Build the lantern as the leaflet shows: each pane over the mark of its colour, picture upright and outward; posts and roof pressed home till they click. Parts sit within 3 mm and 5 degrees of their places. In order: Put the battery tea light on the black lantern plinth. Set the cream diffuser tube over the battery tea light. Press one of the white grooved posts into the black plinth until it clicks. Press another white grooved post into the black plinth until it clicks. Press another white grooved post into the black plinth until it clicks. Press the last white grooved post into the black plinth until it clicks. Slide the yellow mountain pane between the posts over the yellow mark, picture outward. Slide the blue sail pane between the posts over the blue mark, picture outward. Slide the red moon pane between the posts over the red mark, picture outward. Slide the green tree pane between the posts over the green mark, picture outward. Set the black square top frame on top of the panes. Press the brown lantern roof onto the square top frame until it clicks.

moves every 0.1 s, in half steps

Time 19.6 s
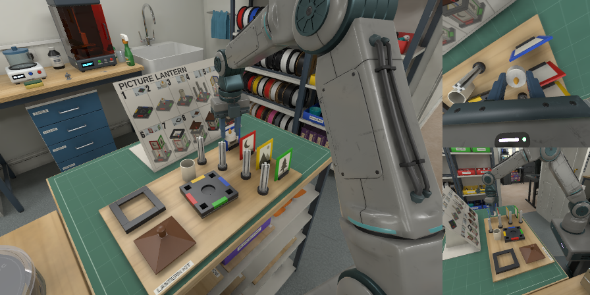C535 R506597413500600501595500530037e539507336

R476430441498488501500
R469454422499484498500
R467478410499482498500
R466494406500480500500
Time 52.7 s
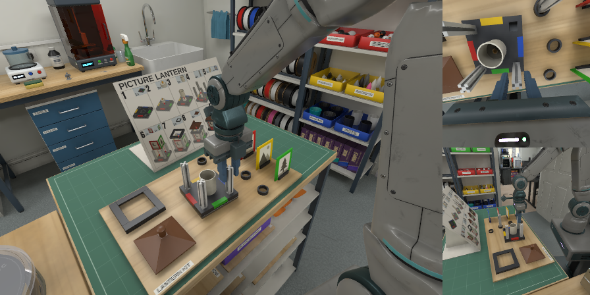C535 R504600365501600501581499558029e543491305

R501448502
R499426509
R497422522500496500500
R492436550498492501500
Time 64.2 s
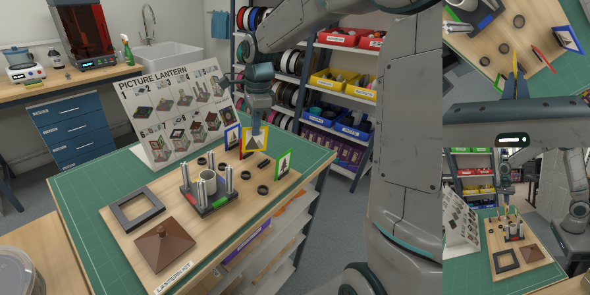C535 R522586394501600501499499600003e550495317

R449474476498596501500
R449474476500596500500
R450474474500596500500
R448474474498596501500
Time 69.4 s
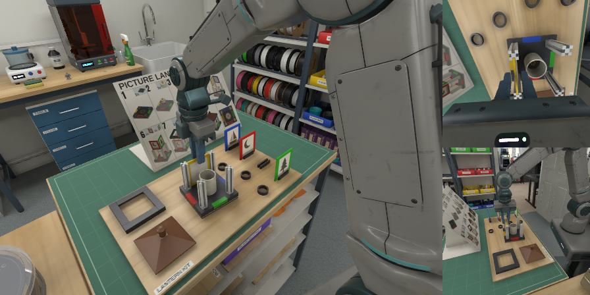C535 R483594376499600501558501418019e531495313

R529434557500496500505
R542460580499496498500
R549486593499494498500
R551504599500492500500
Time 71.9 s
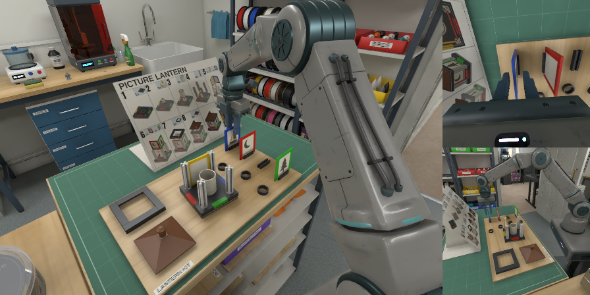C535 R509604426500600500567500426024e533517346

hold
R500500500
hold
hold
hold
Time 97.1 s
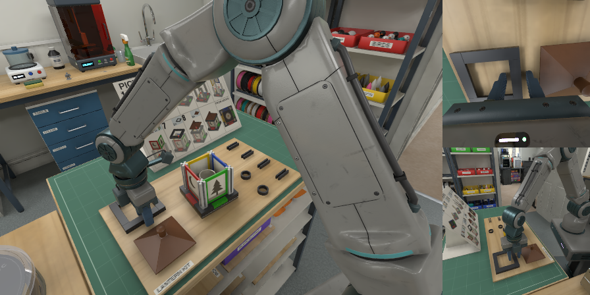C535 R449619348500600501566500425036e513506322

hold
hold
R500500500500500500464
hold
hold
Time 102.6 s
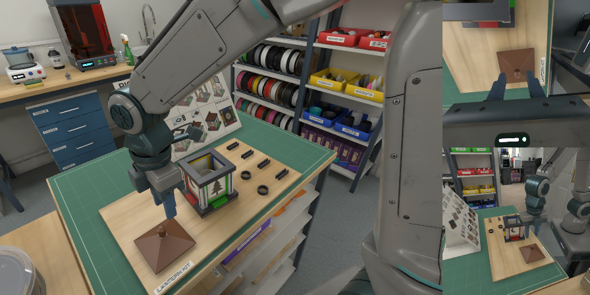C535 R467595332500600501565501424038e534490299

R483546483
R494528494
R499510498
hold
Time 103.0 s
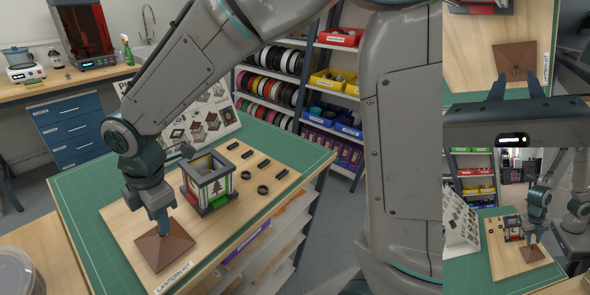C535 R465602330500600501566501425038e531492302

hold
hold
hold
R498514501
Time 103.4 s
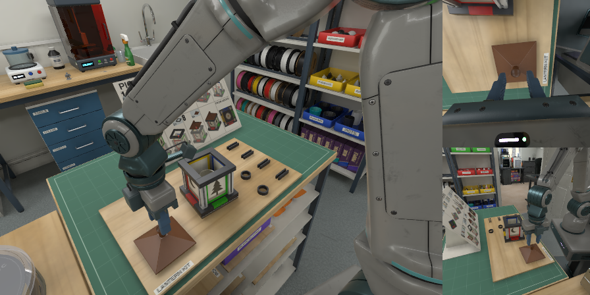C535 R465602330499600501566501425038e531492302

R496528501
R498536501
R500530500
R502522499
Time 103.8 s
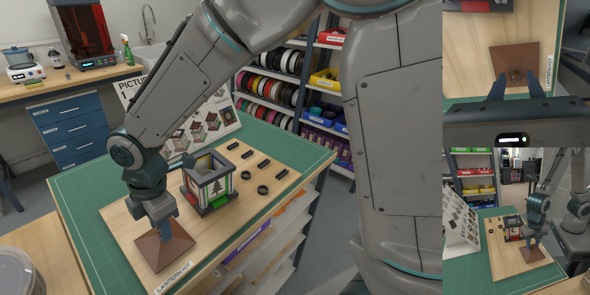C535 R465609330500600501566501425038e528493305

R501512502
R500506500
R500502500
hold
hold
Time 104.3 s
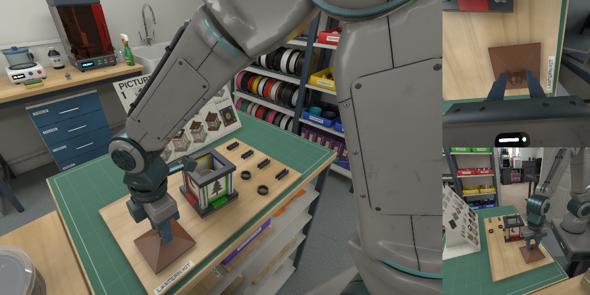C535 R465610330500600501566501425038e527494306

R500498500500500500462
hold
R500500500
hold
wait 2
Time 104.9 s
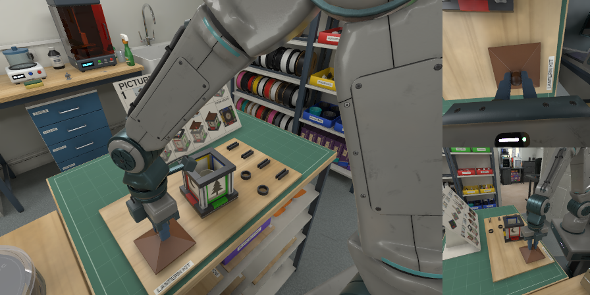C535 R465610330500600501566501425019e527494306

R500470500
R501436502
R503406503
R506394511
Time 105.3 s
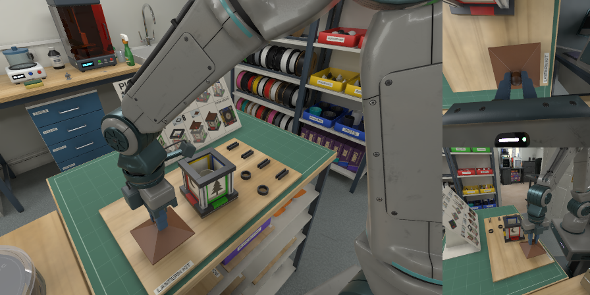C535 R465598331499600501566501425019e532491300

R516394526499502498500
R529404545499504498500
R541424566500506500500
R551442582500506500500
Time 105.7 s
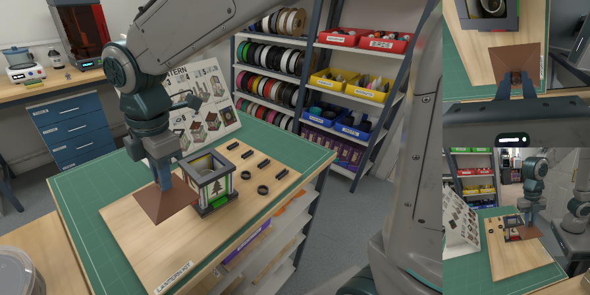C535 R471578339500600501564501423019e539488293

R558460590500508500500
R560474595500508500500
R562494594500508500500
R558512590499508498500
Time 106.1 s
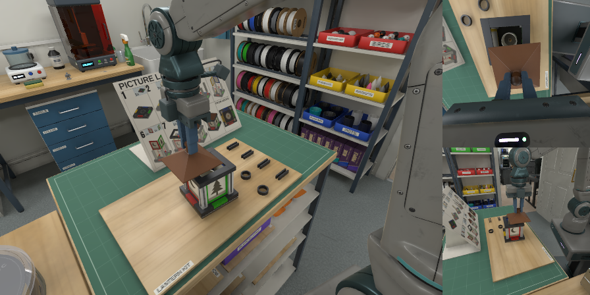C535 R483572359499600500559501420019e541489297

R542532562
R522544530502502499500
R507532508
hold
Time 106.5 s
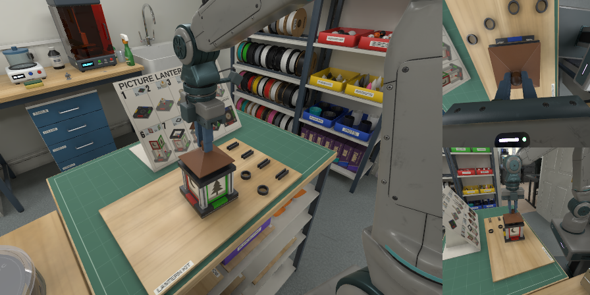C535 R489579367500600501557501418019e540490303

hold
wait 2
R500500500
R500502500
R500506500
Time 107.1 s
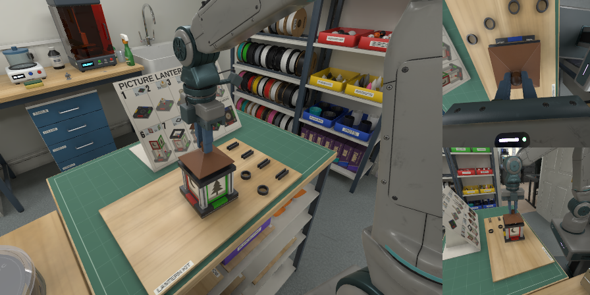C535 R489580367500600501557501418019e540490303

R500508500
R500508500
R500508500
R500508500
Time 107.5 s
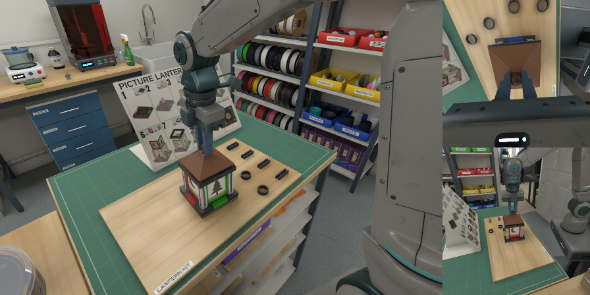C535 R489582367500600501557501418019e540490303

R500506500
hold
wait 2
R502502499
R502506499
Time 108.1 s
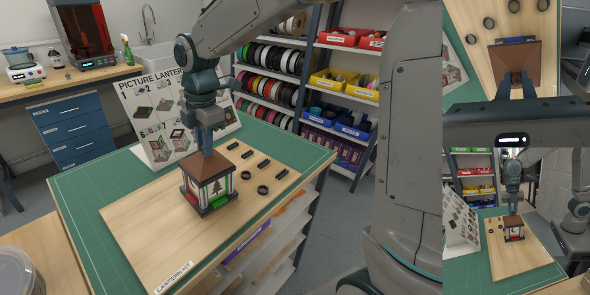C535 R489582367500600501557501418019e540490303

R502510499
R500516500
R500520500
R500526500
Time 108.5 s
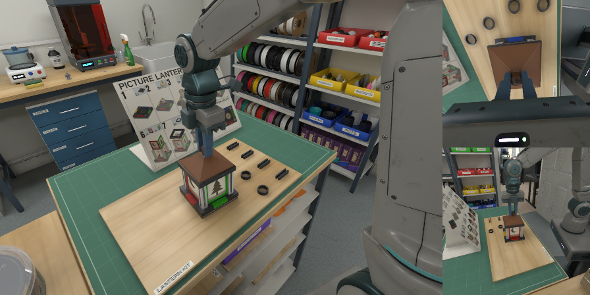C535 R489583367500600501557501418019e540490304

R500500500
hold
hold
hold
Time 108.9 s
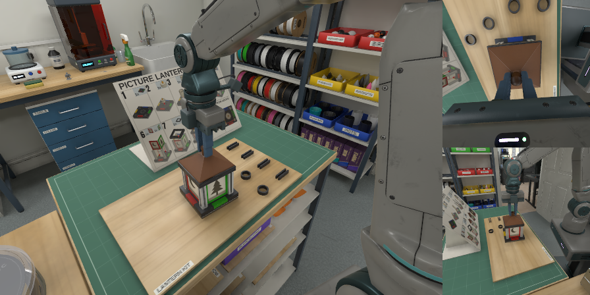C535 R489583367500600501557501418019e540490304

hold
hold
R501500502500500500515
hold
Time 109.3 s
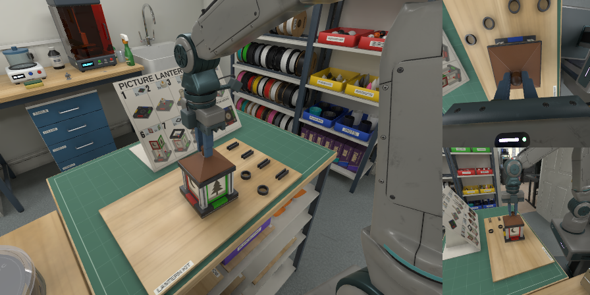C535 R489583367500600501557501418033e540490304

R502500499
hold
hold
hold
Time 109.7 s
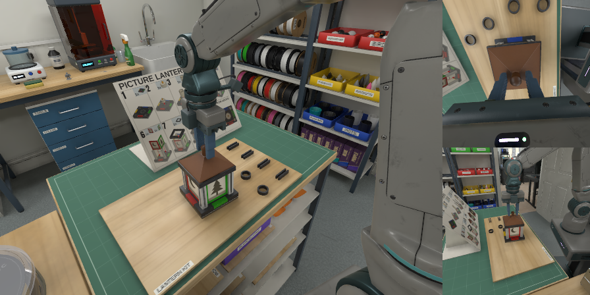C535 R489583367500600501557501418034e540490303

R498474501
R500448500
R509430488
R519424476500500500536
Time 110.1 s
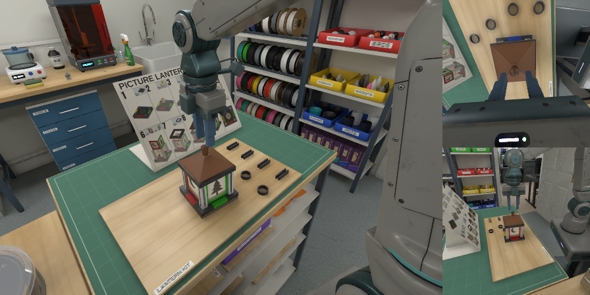C535 R490574366500600501557501418034e541489300

R530430459
R536442447497500499500
R535458449
R526470461
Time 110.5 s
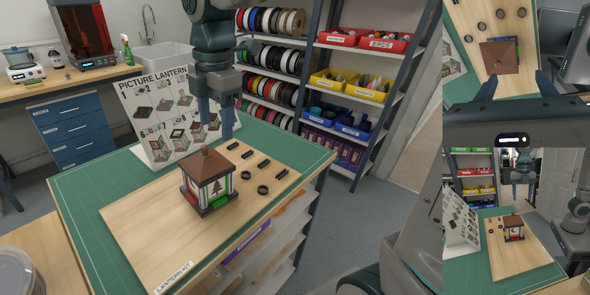C535 R497560356500600501557501418070e547487286

R516484479
hold
R500502500
hold
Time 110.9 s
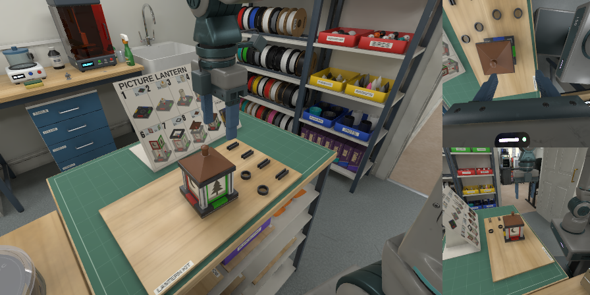C535 R498559354500600500557500418070e548487283

hold
hold
hold
hold
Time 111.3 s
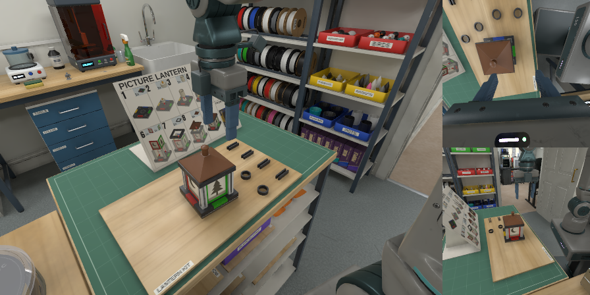C535 R498559354500600500557500418070e548487283

hold
hold
hold
hold
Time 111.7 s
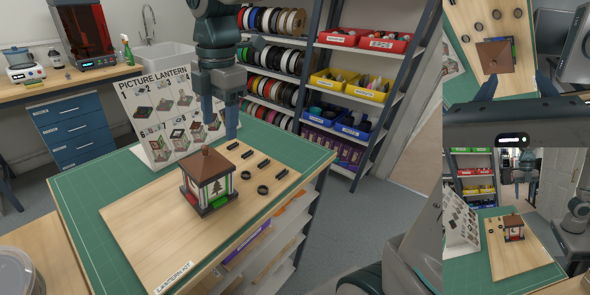C535 R498559354500600500557500418070e548487283

done
